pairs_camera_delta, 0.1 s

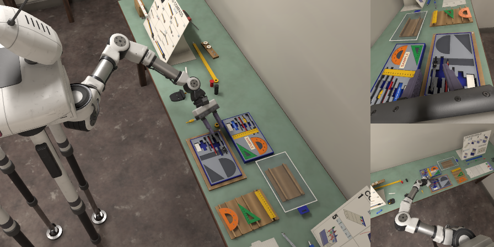R 140 22 1661, 50 87 4, -80 48 -37, 46. Base. Camera 2186, -1 -63 -78

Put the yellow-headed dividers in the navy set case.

position x=-15 y=-12 z=+8 rotation rx=-0.1 ry=-6.0 rz=-7.4 | base forward=+0 left=+0 turn_left=+0.0
